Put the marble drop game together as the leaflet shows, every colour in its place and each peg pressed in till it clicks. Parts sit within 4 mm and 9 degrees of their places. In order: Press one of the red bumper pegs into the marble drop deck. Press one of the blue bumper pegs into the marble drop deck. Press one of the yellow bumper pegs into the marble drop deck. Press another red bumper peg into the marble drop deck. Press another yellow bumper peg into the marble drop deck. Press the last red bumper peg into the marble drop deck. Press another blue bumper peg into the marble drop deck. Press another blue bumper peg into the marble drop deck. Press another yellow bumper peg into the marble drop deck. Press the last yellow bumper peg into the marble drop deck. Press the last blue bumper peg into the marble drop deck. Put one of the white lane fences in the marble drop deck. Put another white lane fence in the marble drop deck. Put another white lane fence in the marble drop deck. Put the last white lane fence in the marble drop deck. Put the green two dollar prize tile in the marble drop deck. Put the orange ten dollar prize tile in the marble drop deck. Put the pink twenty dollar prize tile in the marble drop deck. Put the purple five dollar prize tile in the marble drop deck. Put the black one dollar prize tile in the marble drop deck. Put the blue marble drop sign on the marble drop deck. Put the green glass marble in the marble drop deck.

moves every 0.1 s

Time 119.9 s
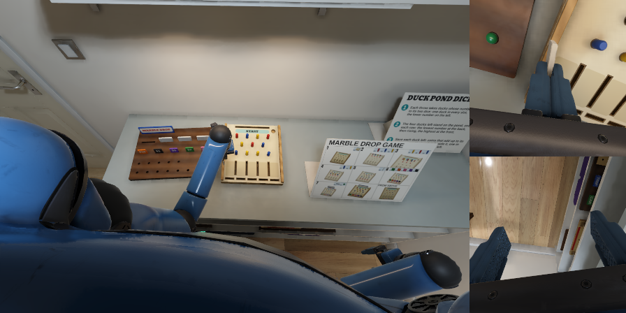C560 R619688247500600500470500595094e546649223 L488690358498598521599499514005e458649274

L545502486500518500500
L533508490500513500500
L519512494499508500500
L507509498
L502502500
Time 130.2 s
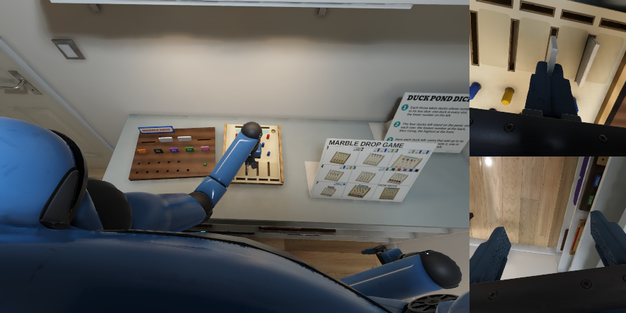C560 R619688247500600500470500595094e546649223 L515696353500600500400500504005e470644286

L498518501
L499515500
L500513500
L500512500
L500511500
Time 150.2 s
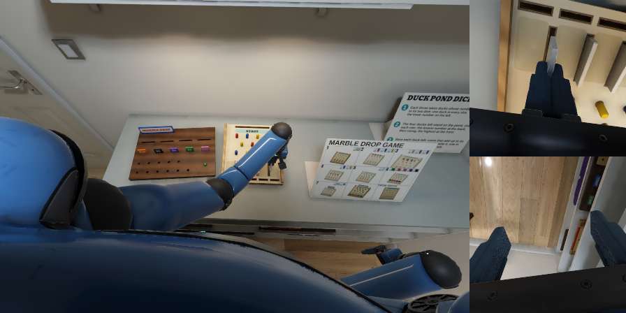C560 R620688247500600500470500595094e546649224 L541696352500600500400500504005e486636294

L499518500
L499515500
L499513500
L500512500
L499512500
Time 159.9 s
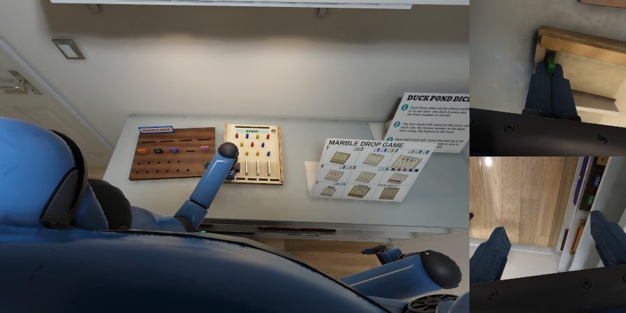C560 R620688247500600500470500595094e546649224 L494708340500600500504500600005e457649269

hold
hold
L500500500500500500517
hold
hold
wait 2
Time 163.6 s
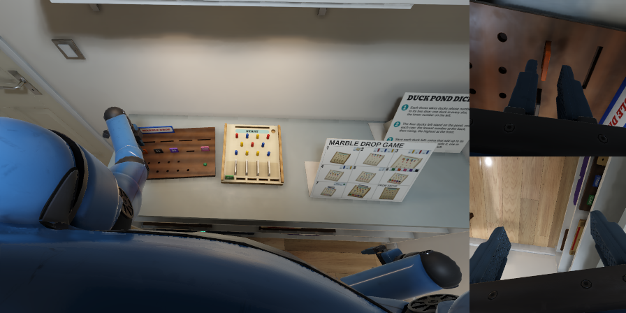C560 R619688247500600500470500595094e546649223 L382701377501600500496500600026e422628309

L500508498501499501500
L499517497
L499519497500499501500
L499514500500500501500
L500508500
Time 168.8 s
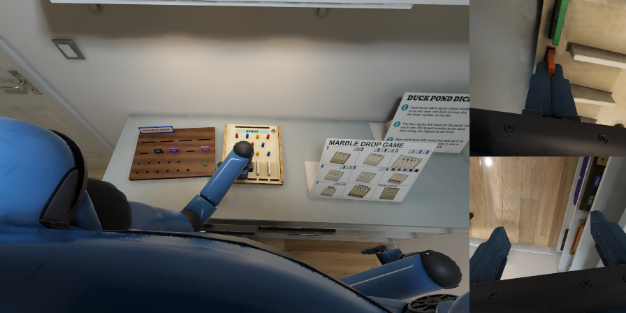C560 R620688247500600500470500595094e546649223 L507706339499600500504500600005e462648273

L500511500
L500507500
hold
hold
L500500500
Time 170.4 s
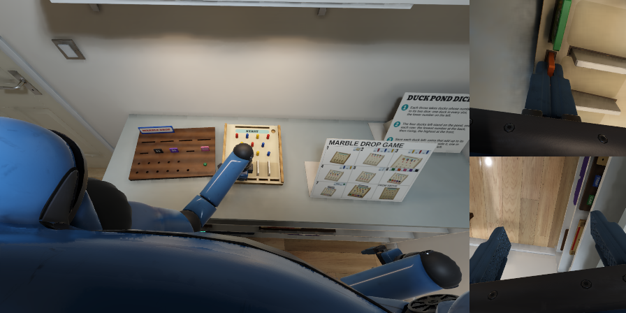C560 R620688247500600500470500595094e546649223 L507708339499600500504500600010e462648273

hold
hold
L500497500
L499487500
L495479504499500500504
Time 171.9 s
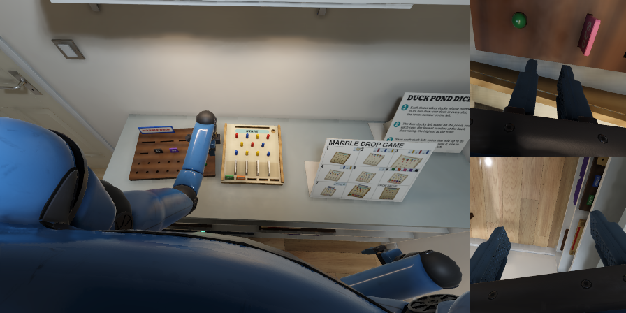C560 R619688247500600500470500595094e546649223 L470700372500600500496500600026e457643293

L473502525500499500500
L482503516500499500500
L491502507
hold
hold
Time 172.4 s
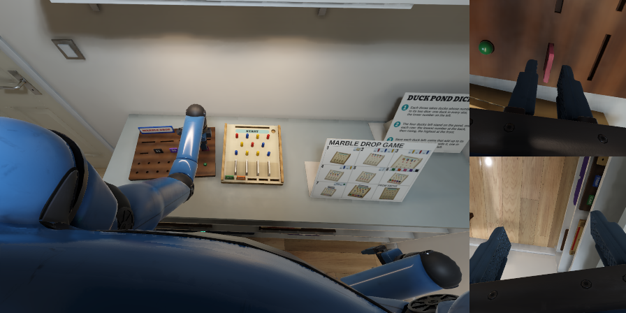C560 R620688246500600500470500595094e546649223 L461701380501600499495501600026e455640300

hold
hold
L500501500
L500508501
L500516501501500500500
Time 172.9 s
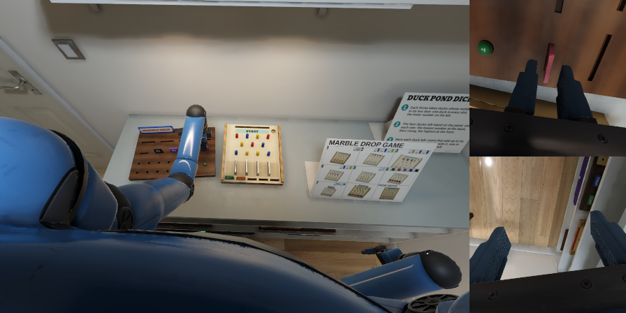C560 R620688247500600500470500595094e546649223 L462702380500600499495501600026e455640301

L500518501
L500515500
L500508500
hold
hold
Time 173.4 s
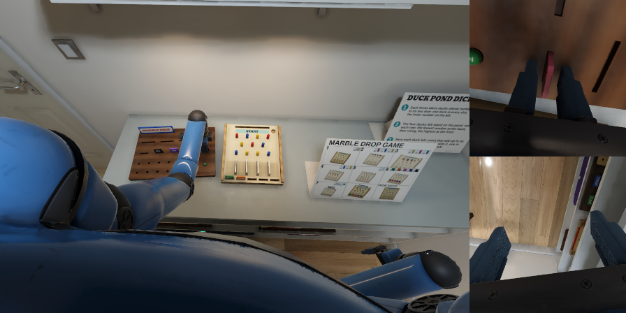C560 R620688247500600500470500595094e546649223 L462709380500600500495500600026e455639301

L500500500500500501474
hold
hold
hold
hold
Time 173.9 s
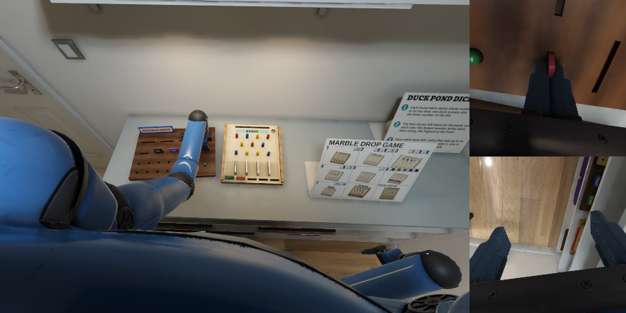C560 R619688247500600500470500595094e546649223 L462709380499600500495500600005e455639301

hold
L500498499
L501487499
L504477497
L517474488
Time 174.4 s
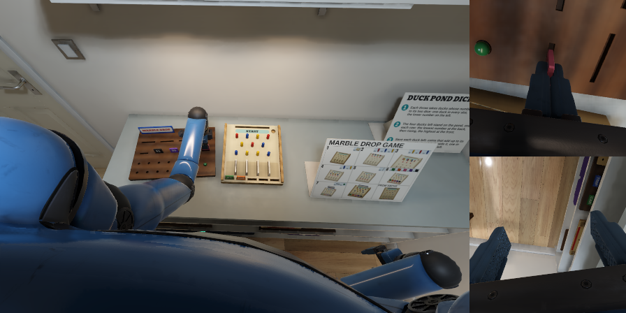C560 R620688246500600500470500595094e546649223 L463702379499600501495499600005e456640300

L531475478500501500500
L540480472500502500500
L543486470
L544492469499502499500
L545496469499503499500
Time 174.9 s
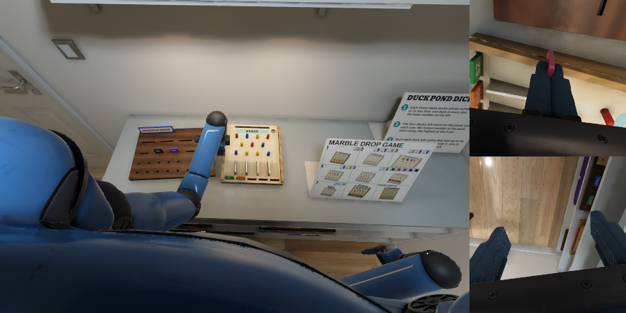C560 R619688247500600500470500595094e546649224 L485694364500600501498499600005e461644289

L545498469
L545499469500502500500
L545500468500503500500
L545500469
L543501470499502499500
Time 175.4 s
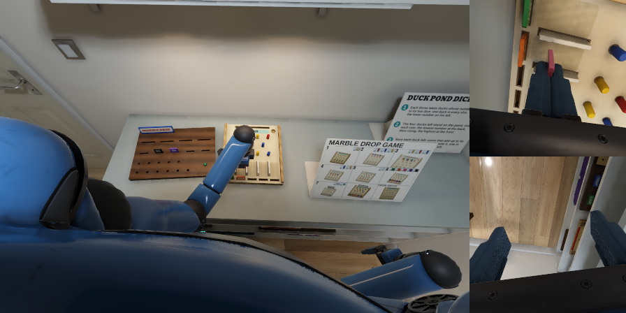C560 R619688247500600500470500595094e546649224 L510693346499600501502499600005e466646281

L540504472
L528509480
L516512489500501500500
L506509495
hold
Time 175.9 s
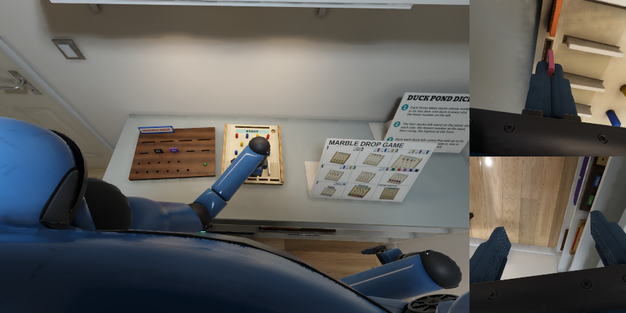C560 R619688247500600500470500595094e546649223 L521698339499600501504499600005e469646278

hold
hold
L500506500499500499500
L499513499
L499513499
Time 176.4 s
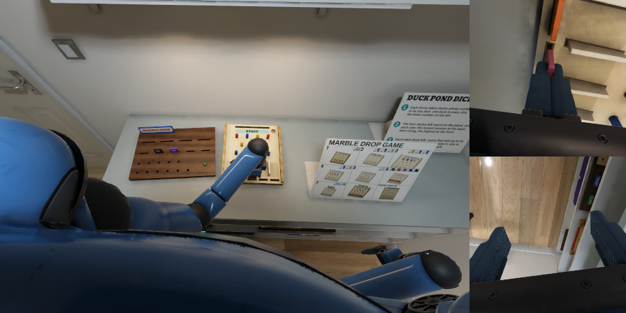C560 R619688247500600500470500595094e546649223 L520701338500600500504500600005e469646278

L500511499
L500511500
L500511500
L500511500
L500511500
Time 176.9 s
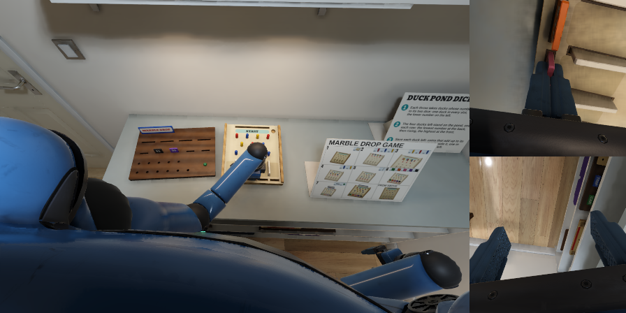C560 R619688247500600500470500595094e546649223 L521708338500600500504500600005e468646278

L500507500
hold
hold
hold
L500500500
hold
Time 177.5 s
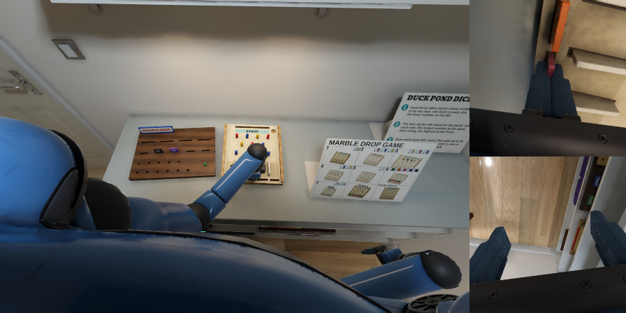C560 R619688247500600500470500595094e546649223 L521708338500600500504500600005e469646278

hold
hold
L500500500500500500517
hold
hold
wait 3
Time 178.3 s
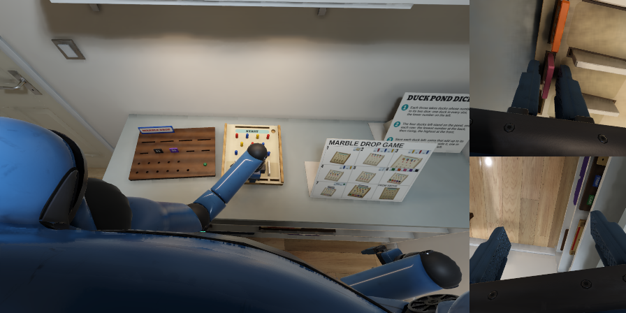C560 R619688247500600500470500595094e546649223 L521708338500600500504500600022e469646278

L500496500
L499486500
L493479503500500500504
L477480509500499500500
L462485515
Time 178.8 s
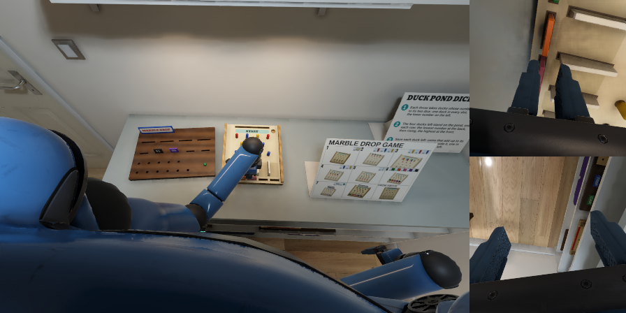C560 R619688247500600500470500595094e546649224 L514700341500600500503500600022e466647278

L454493518500499500500
L452499519
L452500519500499501500
L451500519500498501500
L451501519
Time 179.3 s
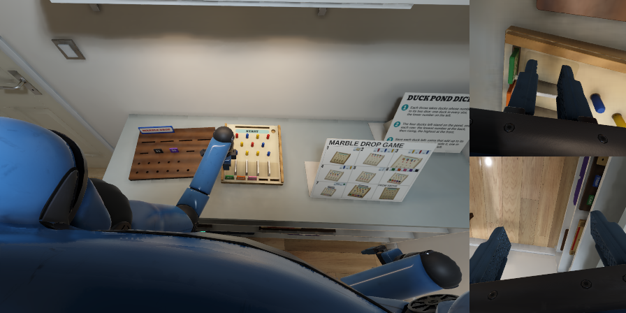C560 R620688247500600500470500595094e546649223 L487699352501600500501500600026e460648277

L452501519500498500500
L452501520
L451501520500499501500
L451501519500499501500
L451500520501498501500
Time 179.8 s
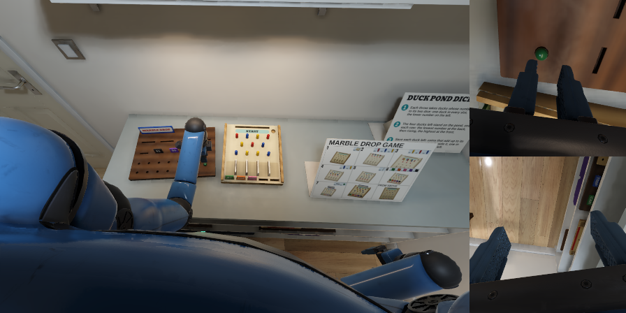C560 R620688247500600500470500595094e546649223 L461700362501600499498501600026e455647282

L452501520
L452500520
L451500519500499500500
L451501519
L453501519500499501500
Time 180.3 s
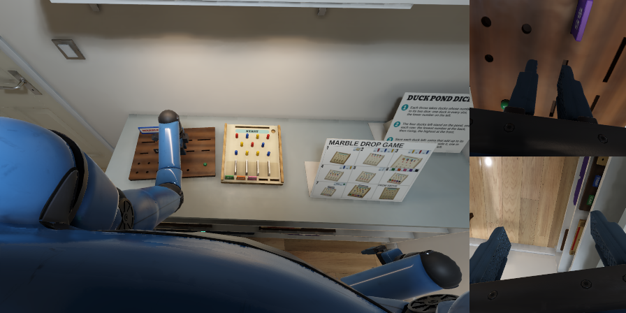C560 R620688247500600500470500595094e546649223 L434701373501600499496501600026e447643293

L458501517500498501500
L469502513
L481502507
L492500503
hold
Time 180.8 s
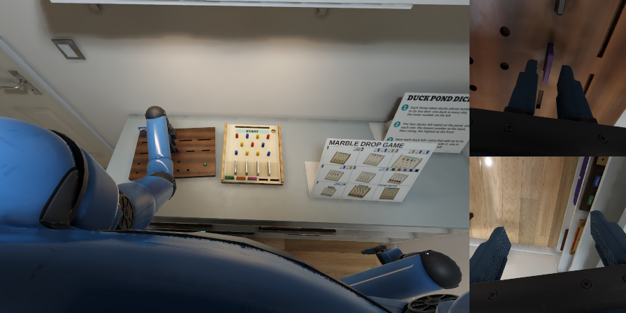C560 R620688247500600500470500595094e546649223 L422701378501600499495501600026e441639301

L500499500
hold
L500503500
L500511500
L500516500
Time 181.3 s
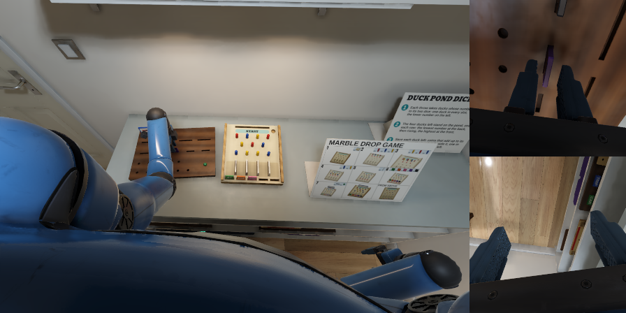C560 R620688247500600500470500595094e546649223 L422705378501600499495501600026e441639301

L500516500501500500500
L500512500
L500506500
hold
hold
L500500500500500501474
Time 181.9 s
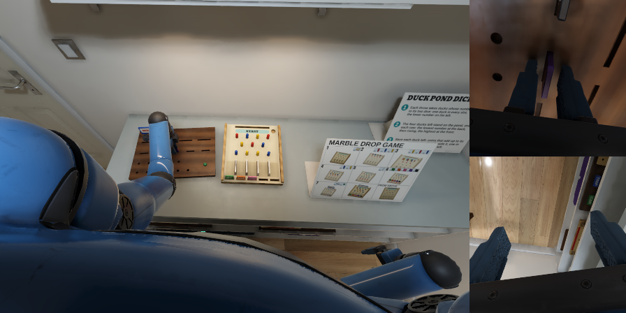C560 R620688247500600500470500595094e546649223 L422709378501600500495500600026e441639301

hold
hold
hold
hold
hold
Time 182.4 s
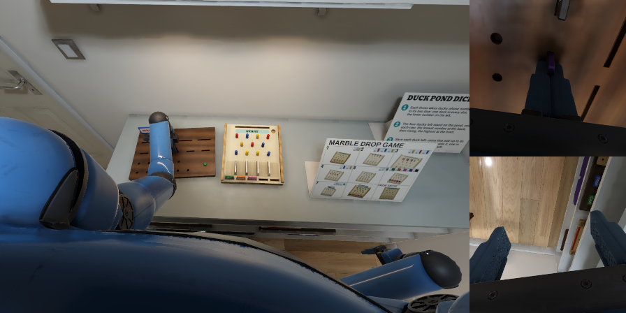C560 R620688247500600500470500595094e546649223 L422709378500600500495500600005e441639301

L501495499
L501484499
L509477497
L526479491
L541485485
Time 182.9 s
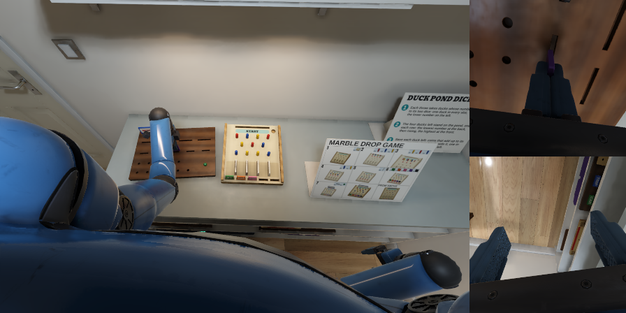C560 R620688246500600500470500595094e546649223 L427701376500600501495499600005e444641297

L548490482500501499500
L551494482500502499500
L551496482
L551496482499501500500
L551496482
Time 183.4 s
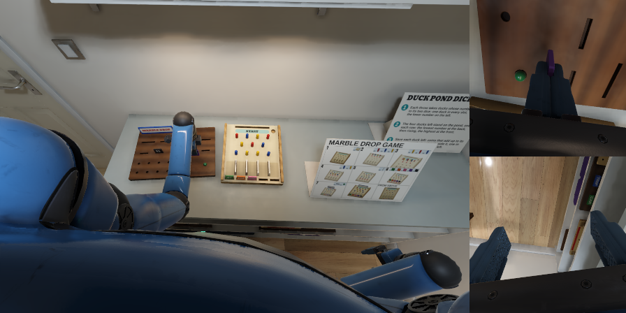C560 R619688247500600500470500595094e546649223 L454697367499600501497499600005e453646287

L551496482500501499500
L551495481500501499500
L551495481499502499500
L551496482
L551497482500502500500
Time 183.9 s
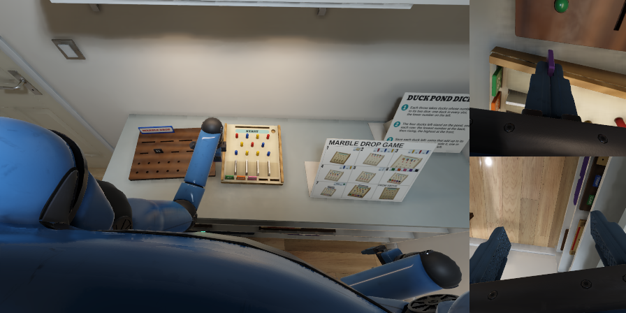C560 R619688247500600500470500595094e546649224 L482695357500600500499500600005e459647281

L551497482
L551497482500501499500
L551498483499501499500
L551499483
L551499482500501499500
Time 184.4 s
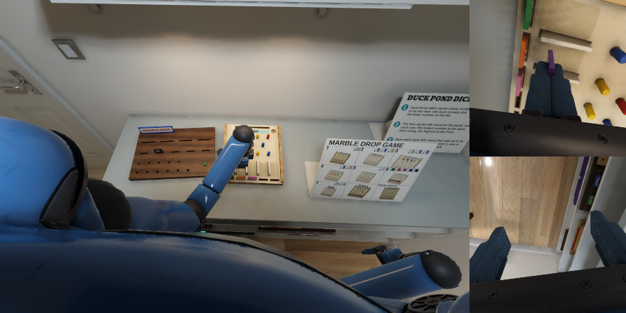C560 R620688247500600500470500595094e546649223 L510693347499600500501500600005e467646281

L550500482500502499500
L549502483
L542505485
L527510491
L513511496500501499500
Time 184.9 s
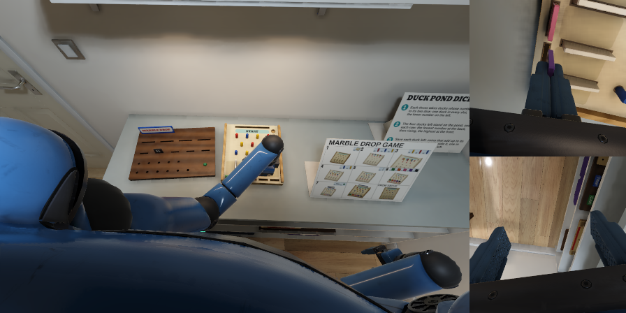C560 R619688247500600500470500595094e546649224 L533696339500600500503500600005e476643283

L504506499
L500502499500500500500
hold
hold
L500506500
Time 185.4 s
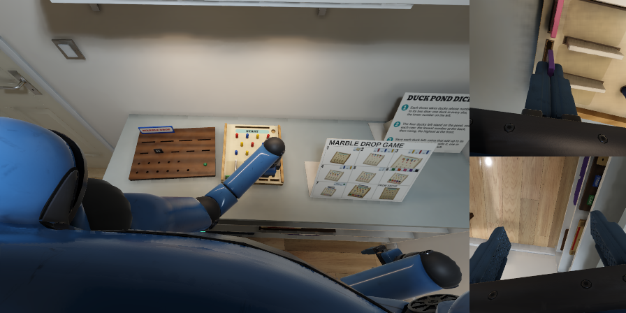C560 R620688247500600500470500595094e546649223 L534698338500600500504500600005e477643282

L499513499
L499513499
L499511499
L500511500
L500512500
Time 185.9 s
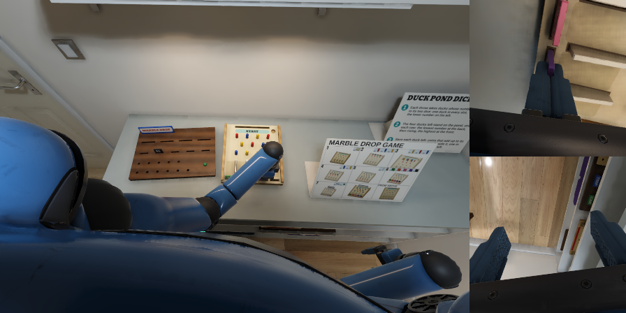C560 R620688247500600500470500595094e546649223 L534705338500600500504500600005e476643282

L500511500
L500511500
L500507500
hold
hold
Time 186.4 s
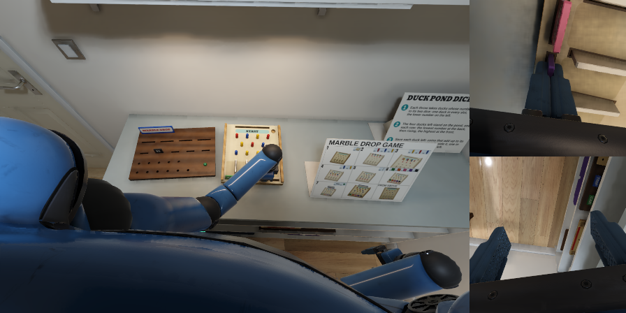C560 R620688247500600500470500595094e546649224 L534709338500600500504500600005e477643283

L500500500
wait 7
L500500500500500500517
hold
hold
hold
hold
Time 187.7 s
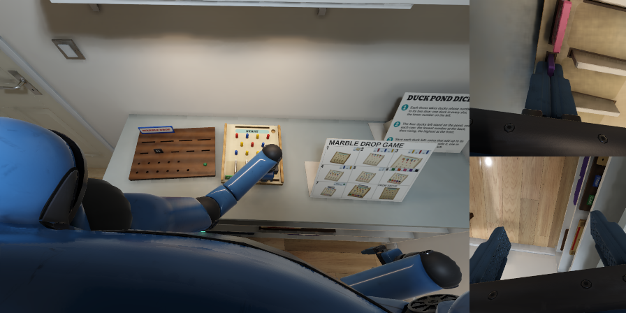C560 R620688247500600500470500595094e546649223 L534708338500600500504500600005e477643282

hold
hold
hold
L500497500
L499487500
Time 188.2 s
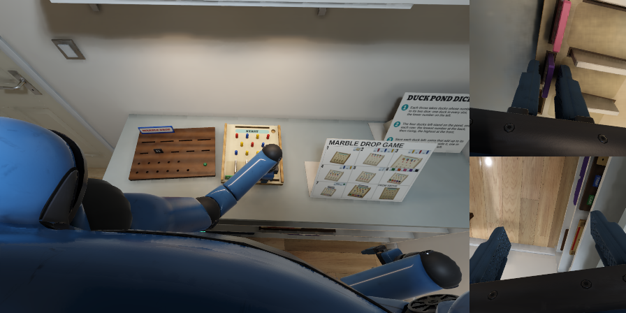C560 R619688247500600500470500595094e546649223 L534707338500600500504500600022e477643282

L494478502500500500504
L477479507
L460485512
L450492514499499500500
L447498515
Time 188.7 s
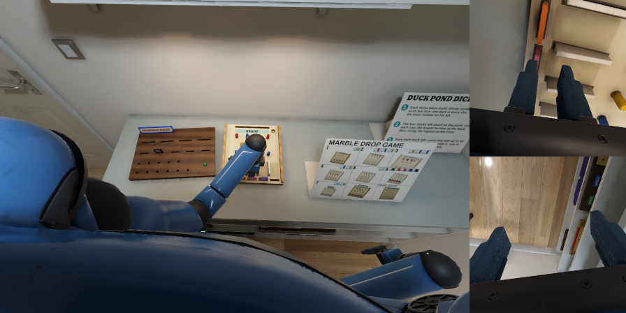C560 R620688247500600500470500595094e546649223 L516699343500600500503500600026e469646280

L447500516500499501500
L447500516
L447500515500499501500
L447501515500498500500
L447501516
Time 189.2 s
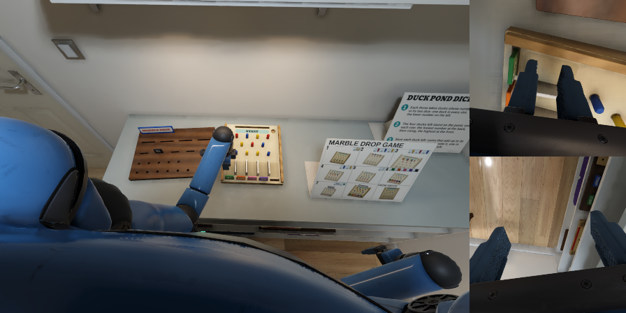C560 R619688247500600500470500595094e546649224 L487699352501600500501500600026e459648277

L446501516500499501500
L447500516500499501500
L447500516501499501500
L447500516501498501500
L447500516
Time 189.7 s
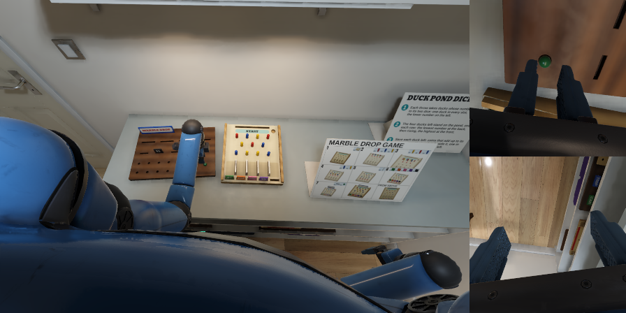C560 R619688247500600500470500595094e546649223 L458699360500600500498500600026e454647280

L447500516
L447501516500499501500
L447501516
L447500517500499500500
L446499516
